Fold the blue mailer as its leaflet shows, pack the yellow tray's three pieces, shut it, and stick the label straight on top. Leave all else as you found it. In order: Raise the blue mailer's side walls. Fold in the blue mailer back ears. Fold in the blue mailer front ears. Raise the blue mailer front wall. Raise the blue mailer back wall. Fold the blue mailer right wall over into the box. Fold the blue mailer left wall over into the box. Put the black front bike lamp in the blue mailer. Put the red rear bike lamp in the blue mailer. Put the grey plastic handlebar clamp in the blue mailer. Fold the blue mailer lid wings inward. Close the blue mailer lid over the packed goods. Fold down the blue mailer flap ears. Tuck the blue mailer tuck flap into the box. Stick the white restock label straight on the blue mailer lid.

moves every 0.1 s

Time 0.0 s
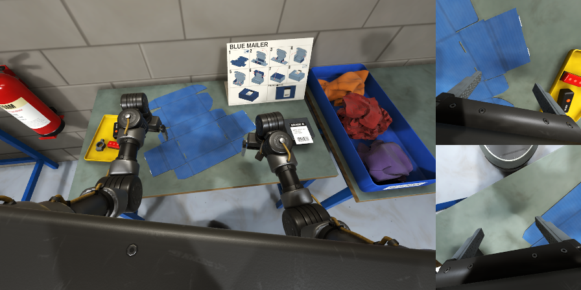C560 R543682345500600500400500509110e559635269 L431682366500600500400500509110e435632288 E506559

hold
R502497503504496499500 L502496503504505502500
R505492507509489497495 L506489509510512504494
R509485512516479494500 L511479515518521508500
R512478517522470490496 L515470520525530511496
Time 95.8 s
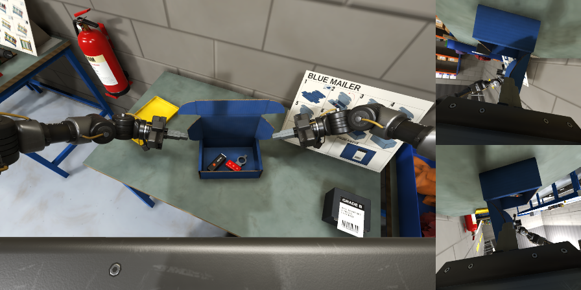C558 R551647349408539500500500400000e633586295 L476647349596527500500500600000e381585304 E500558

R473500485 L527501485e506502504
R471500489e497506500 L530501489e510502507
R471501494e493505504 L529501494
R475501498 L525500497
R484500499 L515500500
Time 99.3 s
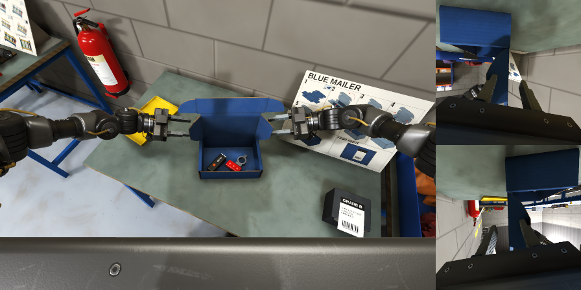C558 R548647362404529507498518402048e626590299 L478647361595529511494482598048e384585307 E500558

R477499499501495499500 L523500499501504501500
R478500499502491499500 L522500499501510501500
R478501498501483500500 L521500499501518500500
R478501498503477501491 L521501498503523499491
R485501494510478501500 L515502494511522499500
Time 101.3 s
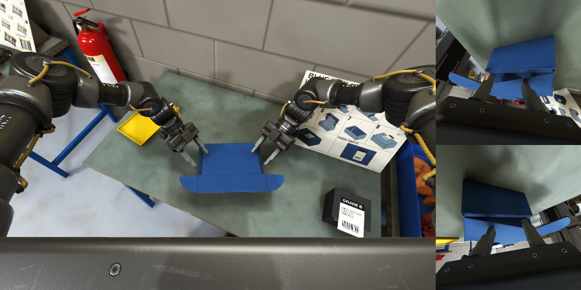C558 R541662335448571453561493421064e603571322 L486662334554571455558508581064e414568327 E500558

R507505488504501476500 L494506488503499524500
R506497489512498478523 L495498488511503522523e514474507
R505496491518495477500 L495497490517505524500e519474507
R505499494521494476517 L495499494521506525517e528479507
R505502497521494477500 L495502496521507524500e536486506
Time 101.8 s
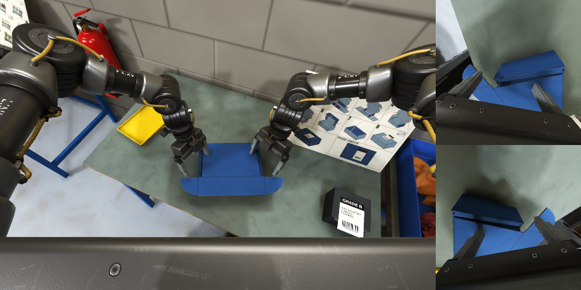C558 R544663331483595473561488421108e601562325 L483663330518595474557512581107e424557331 E500558

R504502500519494480500 L496502499518507521500e539489504
R503502501512496487500 L498502500511504513500e531493503
hold
hold
hold
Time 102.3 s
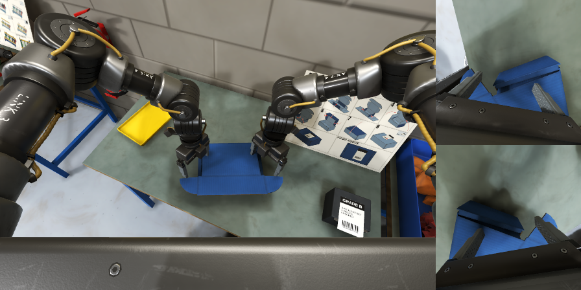C558 R545663331499599486562490422108e593558328 L482663329502599487559510580107e435554332 E500558

hold
hold
R499494499 L500494500
R500489499e500489501 L500489500
R500485500 L500485499
R500486500 L500486498
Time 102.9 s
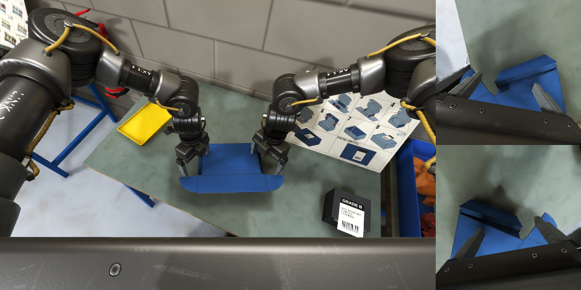C558 R545660330499599486563490423108e594555328 L482660329502599487559510580107e434552331 E500558

R500490500 L500491499
L500496500
hold
hold
L500500500
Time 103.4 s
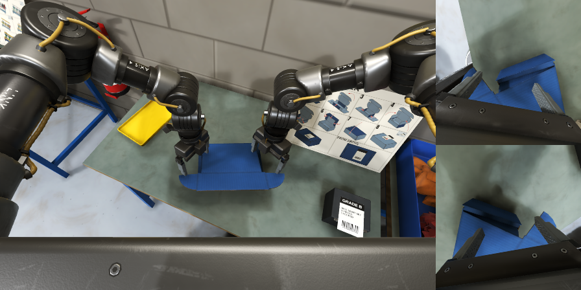C558 R545658331499599486562490423108e594553328 L482658329502599487559510580107e433550331 E500558

R500500501 L500500501 B499500500
R500500504 L500500504 B496500500
R500500507 L500500507 B493500500
R500500509 L500499510 B490500500
R499499511 L500499512 B488500500
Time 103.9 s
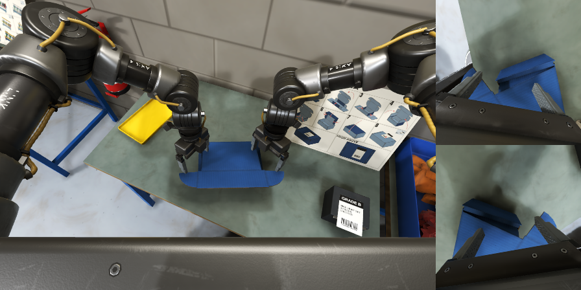C558 R545658333499599486562490423108e593553328 L482658332502599486559510580107e434550331 E500558

R499499512 L500499512 B488500500
R500499512 L500500511 B489500500
R500500511 L500501511 B491500500
R500501508 L500501507 B494500500
L500500503
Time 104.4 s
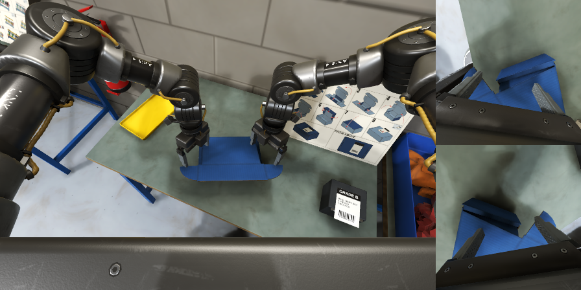C558 R544657339499599486563490423108e591553329 L482658337502599487559510580107e435550332 E500558

hold
L500500501
hold
hold
L500501499
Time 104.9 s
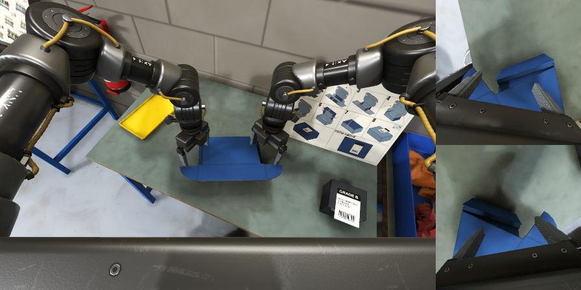C558 R544658339499599486563490423108e591553329 L482658337502599486559510580107e435550332 E500558

L500506498
L500513497
L500516497501500500500
R500501499 L500516497
R500507494501500500500 L500513498
